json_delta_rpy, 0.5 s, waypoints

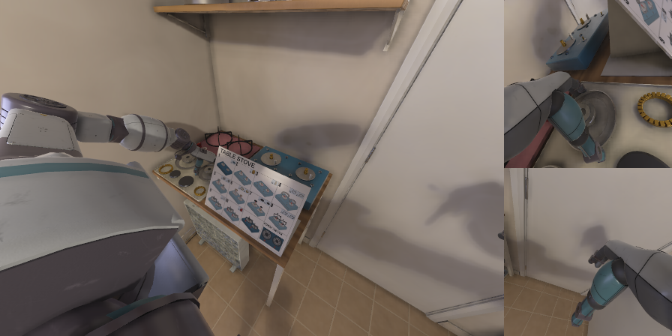R 672 -287 245, 0 0 -100, 100 0 0, 119, tips 21 -14 152, 30 130 154, 6 130 155. L 427 730 21, 1 0 -100, -82 58 -1, 119, tips 22 19 148, 30 -136 151, 6 -136 152. Base. Head 45 42. Camera 97 59 688, 53 53 -67, 71 -71 0

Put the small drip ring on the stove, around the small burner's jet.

{"right": {"position": {"x": 0.4, "y": 0.2, "z": 0.1}}, "left": {"position": {"x": 4.3, "y": -3.5, "z": 44.0}, "rotation": {"roll": 0.4, "pitch": 0.5, "yaw": -1.8}, "thumb": {"thumb_x": -0.6, "thumb_y": -16.1, "thumb_z": 3.3}, "index": {"index_x": -0.4, "index_y": 15.3, "index_z": 4.7}, "middle": {"middle_x": 0.0, "middle_y": 8.4, "middle_z": 1.6}}}
